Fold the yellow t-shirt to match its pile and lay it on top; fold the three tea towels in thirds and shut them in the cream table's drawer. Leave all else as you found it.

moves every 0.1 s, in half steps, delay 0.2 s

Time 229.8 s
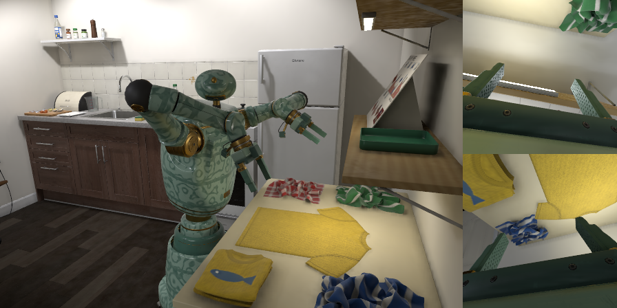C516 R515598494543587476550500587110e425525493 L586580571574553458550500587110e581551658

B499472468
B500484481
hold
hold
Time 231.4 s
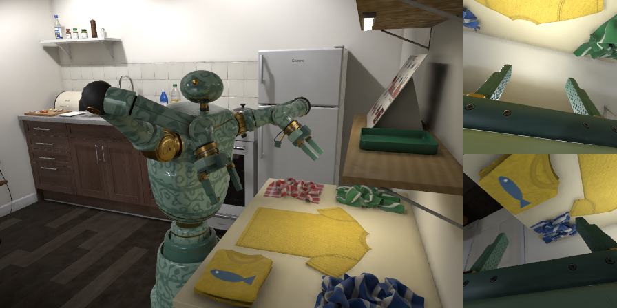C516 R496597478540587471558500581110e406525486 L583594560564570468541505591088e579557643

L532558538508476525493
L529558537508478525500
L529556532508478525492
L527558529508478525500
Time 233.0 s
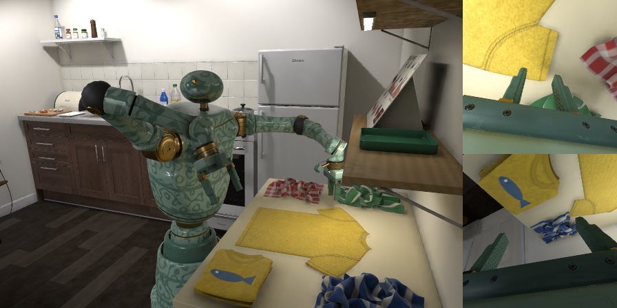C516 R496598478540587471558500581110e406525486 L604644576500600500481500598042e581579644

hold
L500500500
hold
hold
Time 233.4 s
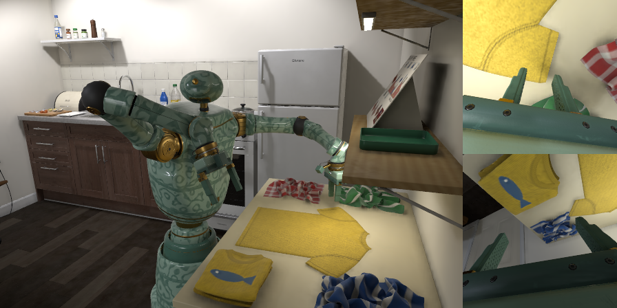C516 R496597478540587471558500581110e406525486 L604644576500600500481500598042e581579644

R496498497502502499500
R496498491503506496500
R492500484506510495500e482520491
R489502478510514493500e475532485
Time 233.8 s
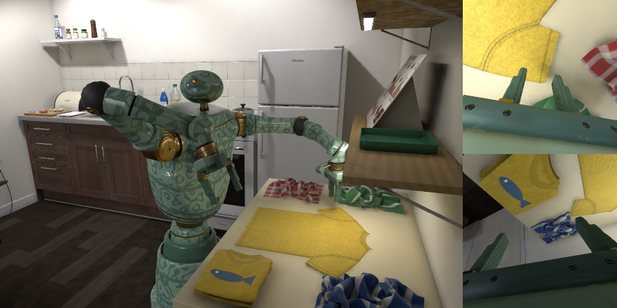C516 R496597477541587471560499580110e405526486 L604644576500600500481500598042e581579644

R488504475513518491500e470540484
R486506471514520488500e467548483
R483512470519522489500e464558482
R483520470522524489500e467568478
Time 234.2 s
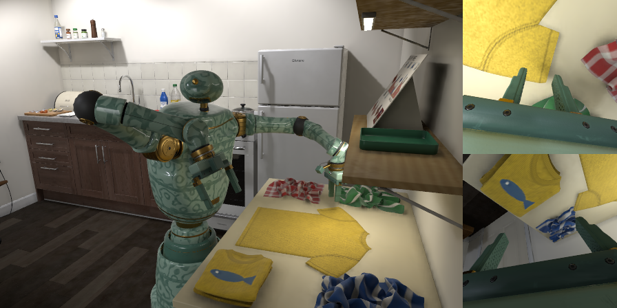C516 R493598472543586474568487572110e399534483 L604644576500600500481500598042e581579644

R488528475525526488500e471582476
R493536481530526488500e474592475
R499546489534522488500e481600476
R509554500537520489500e497610475
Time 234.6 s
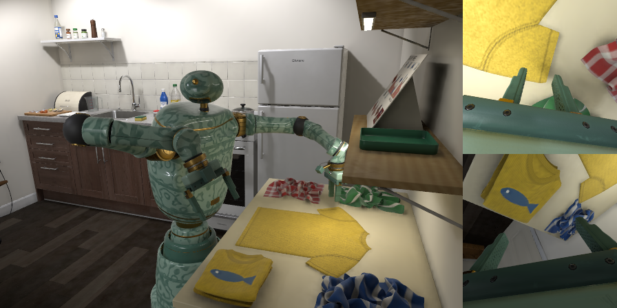C516 R490603467547586481577471557110e393546479 L604644576500600500481500598042e581579644

R522560514539516492500e514614473
R536564529540510496500e530618474 Le500504500
R548568548541504498500
R564562567539498499500
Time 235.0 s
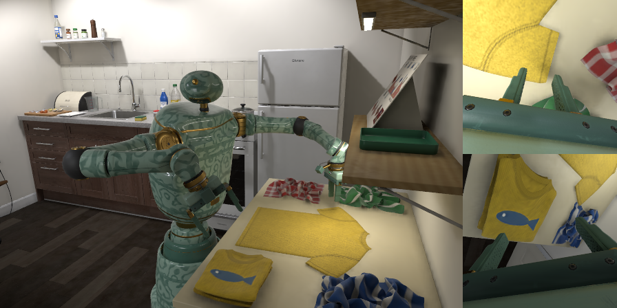C516 R495618468552586502581450532110e394575472 L604644576500600500481500598042e581580644

R573560587538492501500e584610486
R583550602535486503500e600594491
R587538618530480507500e616580497
R586528634525472510500e631570505
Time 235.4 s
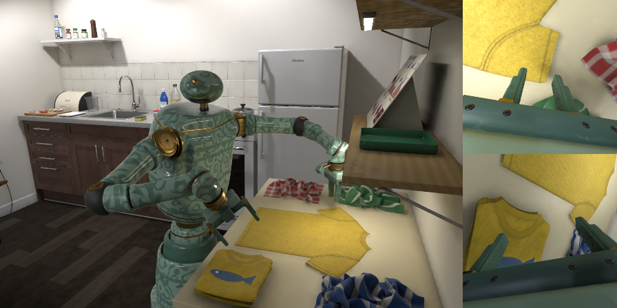C516 R508629482551582525580444522110e406594470 L604644576500600500481500598042e581580644

R579518644518468509500e640552514
R570510648510466511500
R560502651503462512500
R550498652496460511500
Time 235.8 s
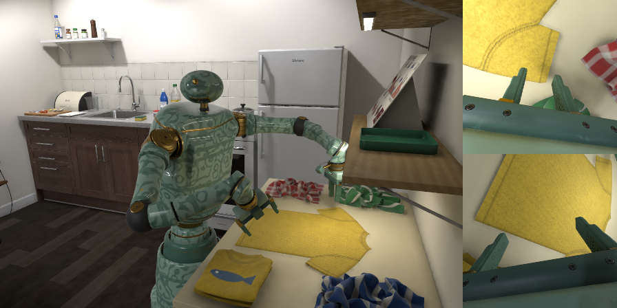C516 R528635515535580550578446531110e441610471 L604644576500600500481500598042e581580644

R535496645489460510500
R522496636482462509500
R511498624477462507500
R504500607473466504500
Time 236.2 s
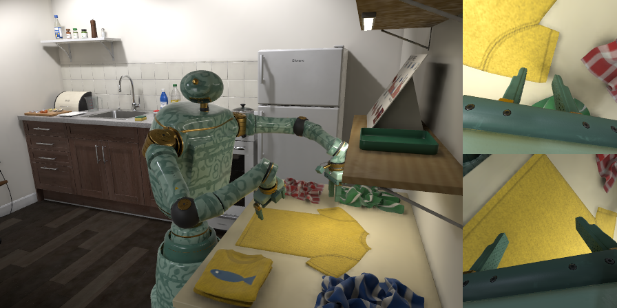C516 R537635546512585550570456557110e471609481 L604644576500600500481500598042e581580644

R497502595470468503500
R494504579469472500500
R492506566468474498500
R491508554470478497500
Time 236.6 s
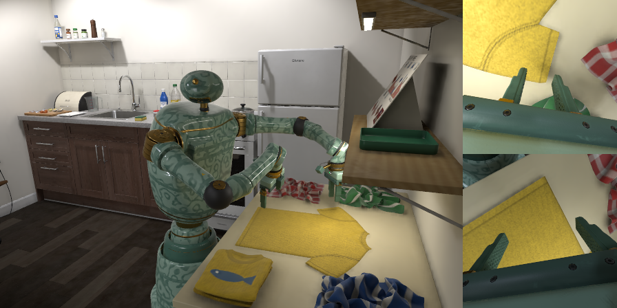C516 R537636566500595532554473580110e491600495 L604644576500600500481500598042e581580644

R492506542472480498500
R492506533476484496500
R494506525478488495500e527464542
R495504518482490495500
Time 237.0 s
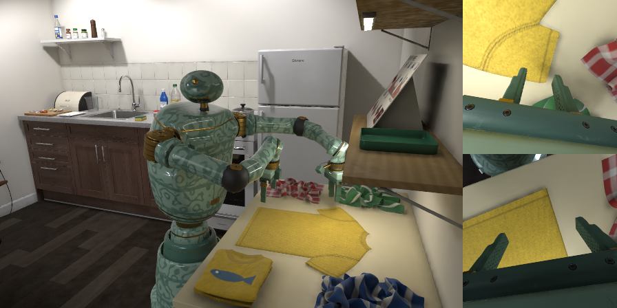C516 R536638576498599511541491591110e502591507 L604644576500600500481500598042e581580644

R497502512488492497500
R497502508492494497500
hold
hold
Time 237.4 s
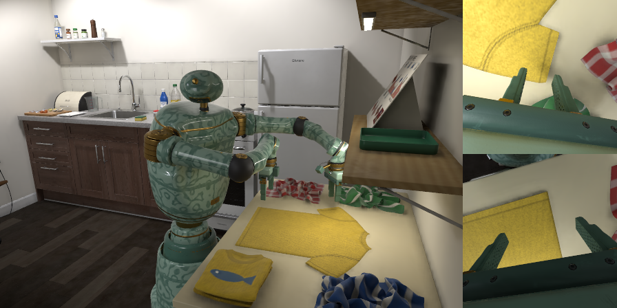C516 R535639579500600501536499593110e505587512 L604644576500600500481500598042e581579644

hold
R491514509500500500479 L500510504
R484530517500498500460 L500522509500498500500
R480538519500496500477 L499530512500496500500
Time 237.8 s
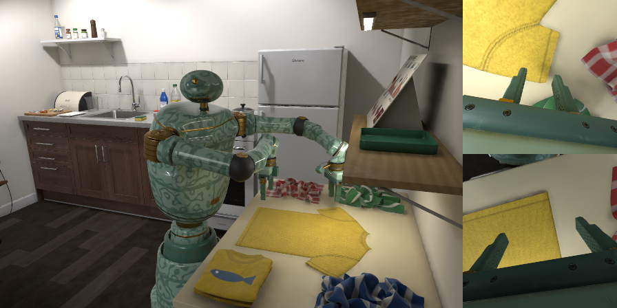C516 R535640579500600500535500594090e505587513 L604645576500600500481500598042e581580644

R481540516500496500475 L500530509
R486542512 L498530505500498500500
R491540509500498500497 L499530503
R495538504 L498528501
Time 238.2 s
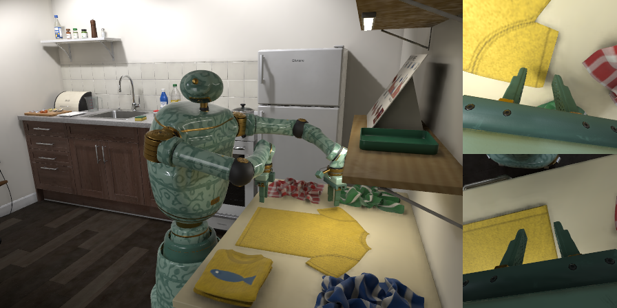C516 R531649583500600500533500594045e505593515 L604651578500600500478500598042e581583645

R496536502e493534504 L498524501
R498530501 L500520500
R500522500 L500516500
R500510500 L500506500
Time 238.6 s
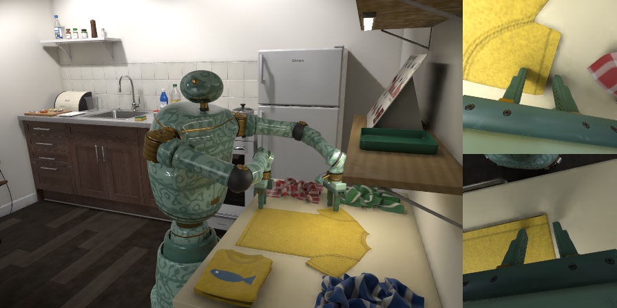C516 R531656583500600500533500595042e503600517 L604657578499600500478500598042e580586645

hold
hold
R500506500 L499510503
R500510500 L499514503
hold
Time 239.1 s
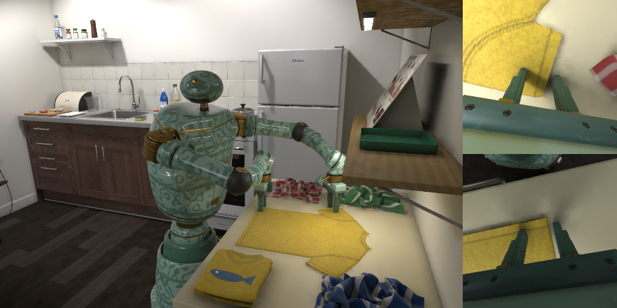C516 R531658583500600500533500595042e503601517 L604657578500600499478501598042e580587645

R500510500
hold
hold
R498506496503500501494 L500510500503500501494
R497504495503500501488 L500506496503500501488
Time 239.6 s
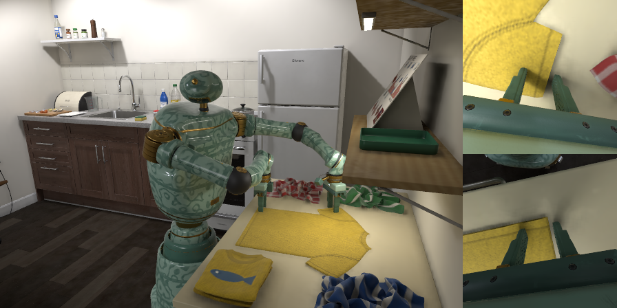C516 R531658583500600499532501595042e503600517 L604657578500600498478502598042e580587645

R497504495 L500506496
R497504495502500499493 L500506496503500501493
R498504492 L502506495
R497506490500500500494 L501506493503500501495
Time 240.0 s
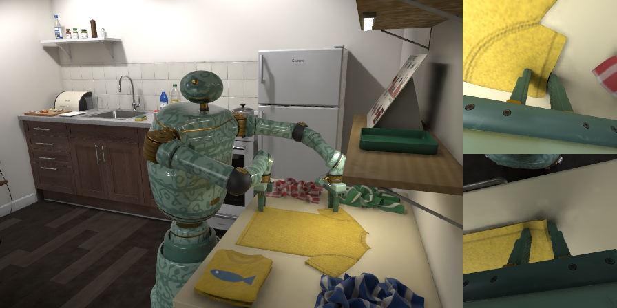C516 R530658582500600500532500595023e503600516 L605657577500600499478501598023e580587644

R497506490 L501506493
R498506492500500500495 L502506495502500499494
R498504492 L501506493
R498506492500500500496 L501506493500500500496
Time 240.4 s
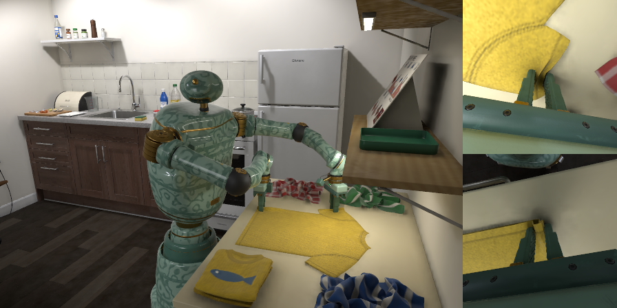C516 R530658581500600500532500595012e502600514 L605657575500600500478500598011e581587642

R497506490 L501506493
L502506495
R497506495501500502495 L500506496503500501495
hold
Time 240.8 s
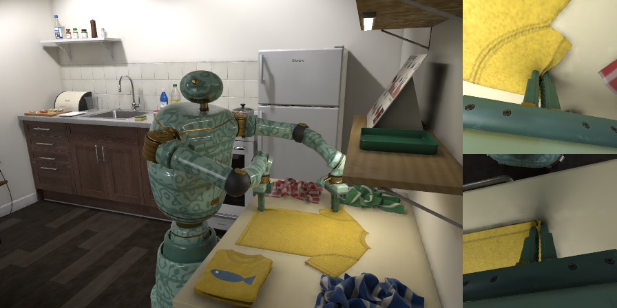C516 R529658580501600500532500595006e502600513 L605657574500600499478501598005e581587641

R498506496 L500506500500500500500
hold
hold
hold
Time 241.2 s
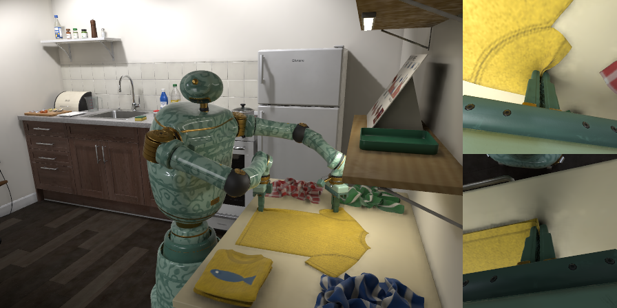C516 R529658579500600500532500595003e501600512 L605657573500600500478500597004e581587640

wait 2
R500496496504500498500 L497482490504508498500
R498486492510500497500 L494460483506518495500
R496482491513500496500 L491448473509522491500
R494482492513500496500 L489452472509520491500
R495484489512500497500 L489458468507520492500
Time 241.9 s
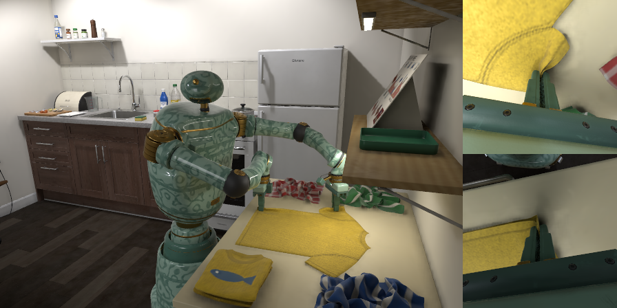C516 R529656578501600505532495595003e499601508 L605652571503600502486498599004e581583637

R496484487512500497500 L490464465508520494500
R496486487512500497500 L487468460508520494500
R494486487512500497500e473518471 L483472457507522492500
R494488487513500496500e471520472 L484474454507522492500
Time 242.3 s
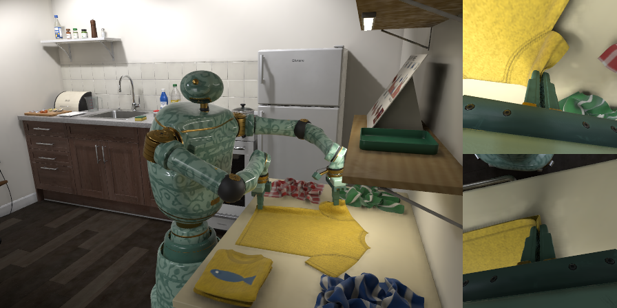C516 R528653576504599512532487594003e496602503 L603644565509599507498494600004e581580632

R495490485513502496500 L483476452507520492500
R494492483512500497500 L483482451507520492500
R494492483512500497500 L483484448505520493500
R494492483512500497500 L483490446505522493500
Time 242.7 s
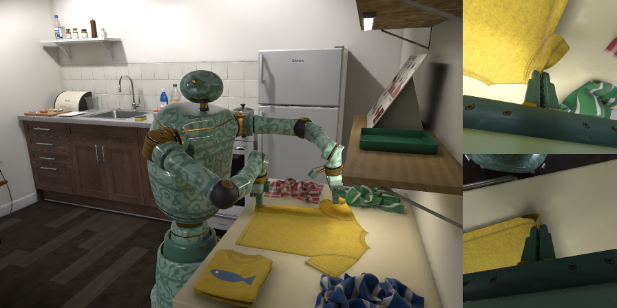C516 R527650572508597522532477592003e489606496 L599639554516598511515487598004e579576619

R493494481513500496500 L483492446507522492500
R494496483513500496500 L482498449507522492500
R492498484513500496500 L482500449507520492500
R492498484512500497500 L483506451506520490500
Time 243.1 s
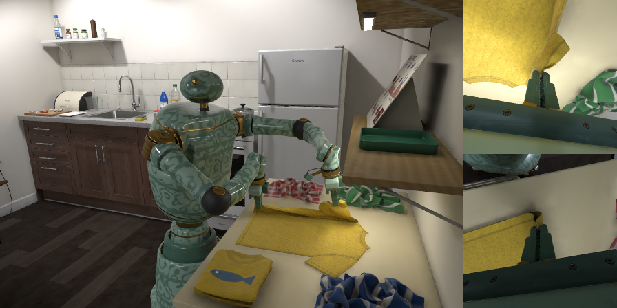C516 R526649569510595530530469590003e484608491 L596637544522597512527482595004e576576610

R494500483512500497500 L483510452506522490500
R495502485512500497500 L484514454507522492500
R496504487513500496500 L485516456507520492500
R496506487513500496500 L487522460507520492500
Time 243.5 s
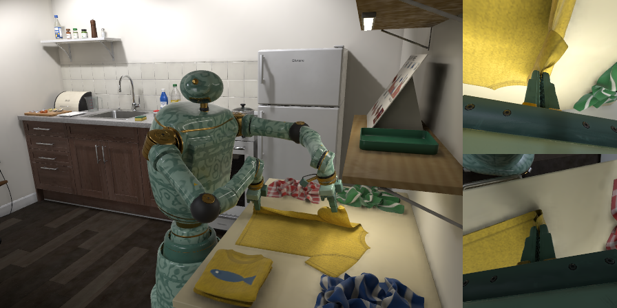C516 R525649565513591539529459586003e474612486 L591638533531594513541474587004e569578596

R495508489513502494500 L486526462507522492500
R496508491511502495500 L488530466505522493500
R496510491512500497500 L490534471505522493500
R496514493513500496500 L492542475506522490500
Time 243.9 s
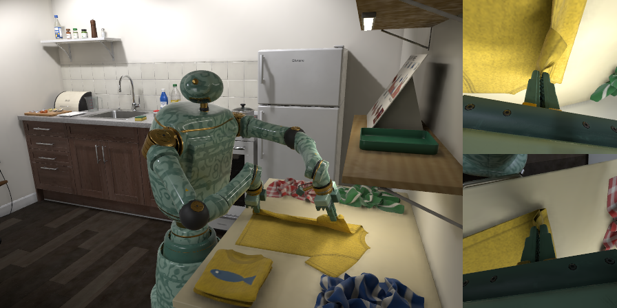C516 R524650562516587547528450582003e466617483 L588644524538592513552467579004e562583588

R497516495512500497500 L492544479507520492500
R498508496508500498500 L495530489505512496500
R498502501
hold
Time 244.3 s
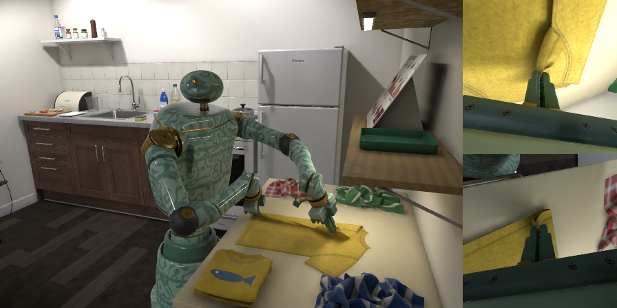C516 R523653560518582554527443578003e460620483 L587653519544589512561461569004e557588583

hold
hold
hold
L498498501
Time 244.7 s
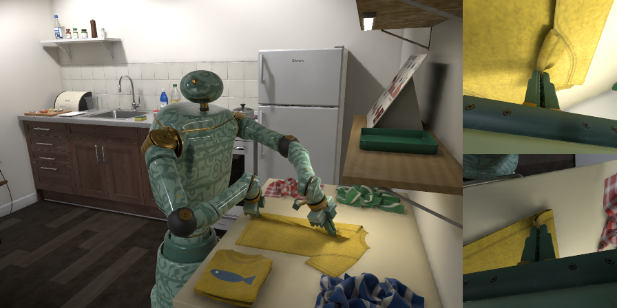C516 R523653560518582554527443577003e460620483 L587653519545589511561461569004e557588584

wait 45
R498498496490500503510 L496498497494502505511
R497496495480500505519 L492498493489504510519
R497496495477500507500 L488498490488506512500
R496498491478500509500e536478505 L485500487487506515500
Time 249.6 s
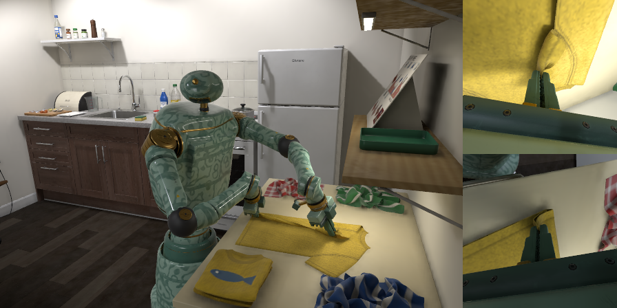C516 R523653560517585550527447580020e463618482 L586653518543590508562464569020e559588585

R494500487478500509500 L481500485487504515500
R494502483477500507500 L480500483486504513500
R493502481477498507500 L477502480488504512500
R490502476477498507500 L477500480488504512500
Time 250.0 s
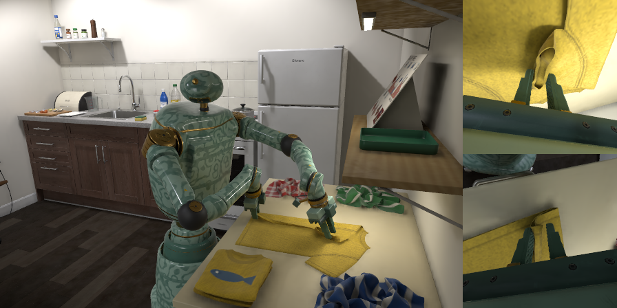C516 R522653558512593536530462588022e470613483 L583653515533594499568477570023e561589588

R490500469477500507500 L474492479487496511500e502492499
R489494463477500507500 L473484482491488509500
R486484458479500508500 L471474485492486506500
R483476452481500507508 L474470493492486506507
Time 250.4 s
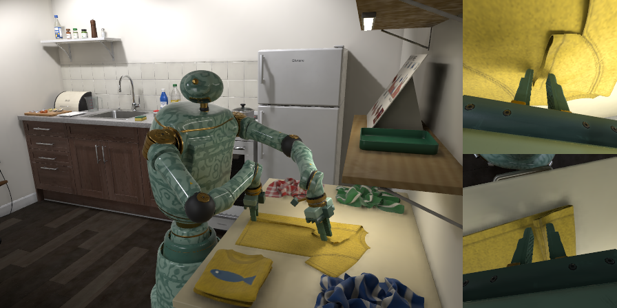C516 R520653552507598520531479593022e475605482 L578652511525596491569488572023e561588588

R484468454485500505500 L479466502494486505500
R486462458489500505506 L479462508495486504511
R489456459491500504500 L479460512495486504500
R491450458490500503506 L483456515495486504507
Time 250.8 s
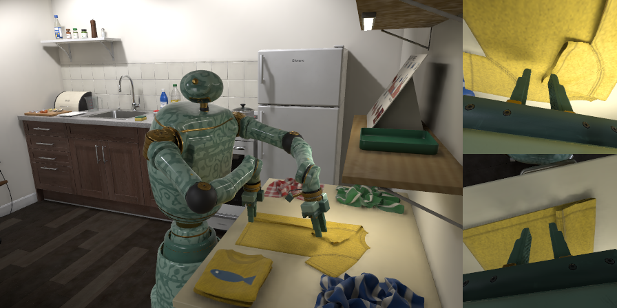C516 R517648542503600508532492594036e475595478 L573646510522597489561495579036e563584589

R492444461492500502500e491450482 L485452523495486504500
R492442466493500504500e490450485 L486450527496488502500
R495462480495500503500e496466493 L491468518498492501500
R498484492
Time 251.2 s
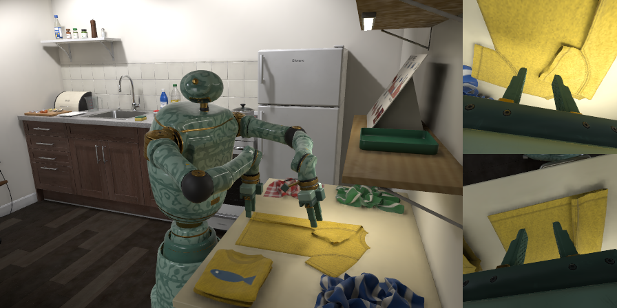C516 R515639535501600502532497595042e473587474 L570638513521597488554499584043e566580592

R499498498 L498500501501500502500
hold
hold
B500495507
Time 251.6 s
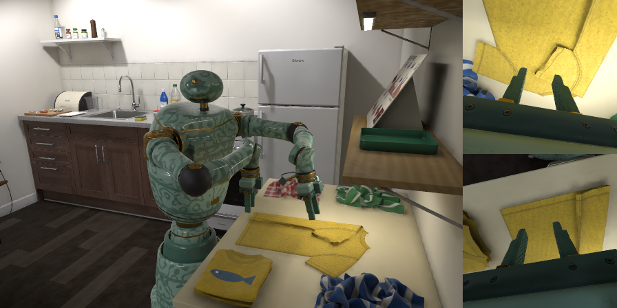C516 R515634532500600500532500595042e472583473 L569634516521597488551500586043e567577594

B500485520
B500474534
B501464547
B501456558
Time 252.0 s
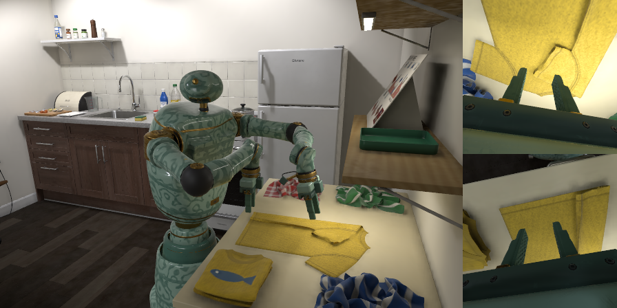C516 R515634532500600500529500596042e476583470 L570634517521597488548500588043e565577596

B502450567
B502446573
L500498500 B503444575
B503444576
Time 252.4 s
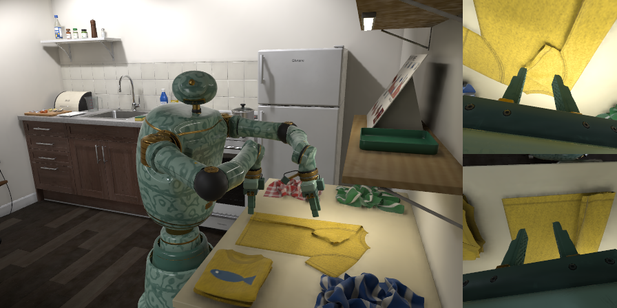C516 R517634529500600500514500599042e486583463 L573634523522597492534500594043e557577600

B502447570
B502451565
B501457557
B501467545
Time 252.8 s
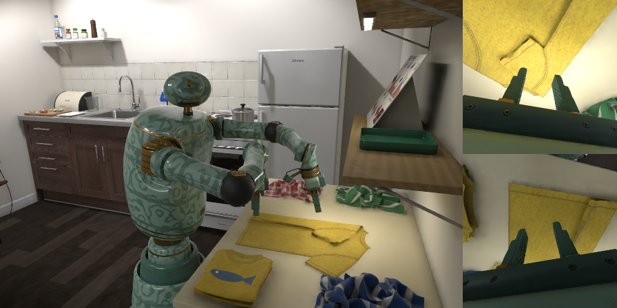C516 R520634525500600500492500600042e504583455 L576634532524597497513500599043e543577604

B500475534
B500487518
hold
hold
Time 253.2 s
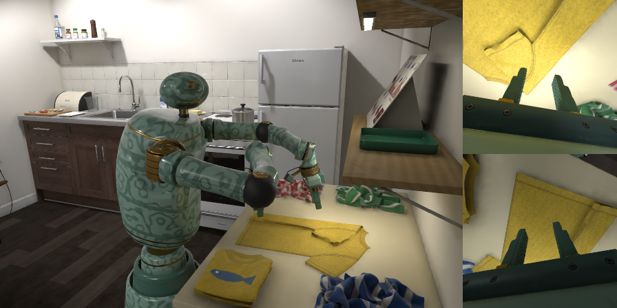C516 R522634524500600500477500597042e517583451 L577634538524597501498500600043e534577605

hold
hold
hold
hold
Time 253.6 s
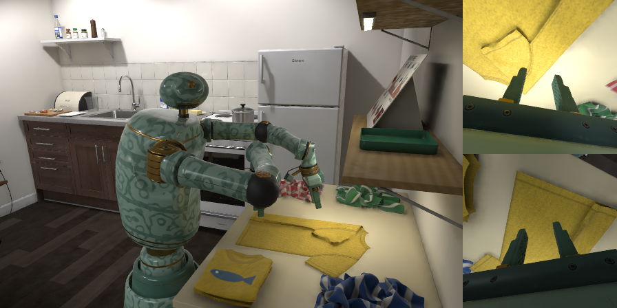C516 R522634524500600500477500597042e517583452 L577634539524597501498500600043e534577605

hold
R493498477500514500500 L465498510500508504500
R486498453500528500500 L431498518501516511500
R484498441500534500500 L417498521500520513500
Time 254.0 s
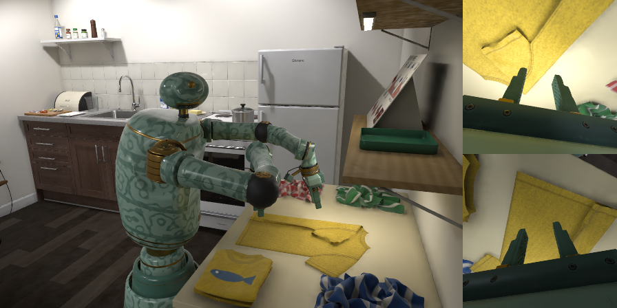C516 R522634522500600500481500598042e516582450 L574634539523597500500500600043e534577606

R491500440500536500500 L413500518501520515500
R500500440500536500500 L412500516501520515500
R505500442498536501500 L412500512503518514500
R508500443498538501500e460498455 L407502505502514513500
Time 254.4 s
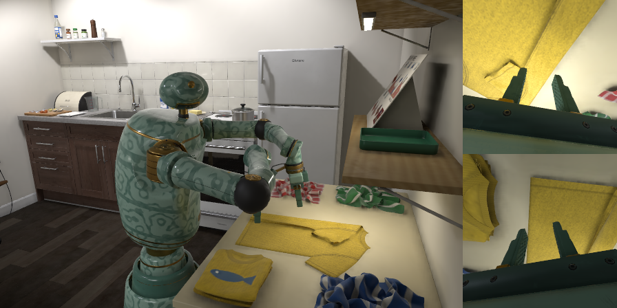C516 R520634509500600501507499600042e508580437 L556633544514599498515500599043e533576616

R513500445498538501500 L403504496502512513500
R523500442500536500500 L399506485503510512500
R536500442500532500500 L403506474503508510500
R554504438500528500500 L413508467503508510500
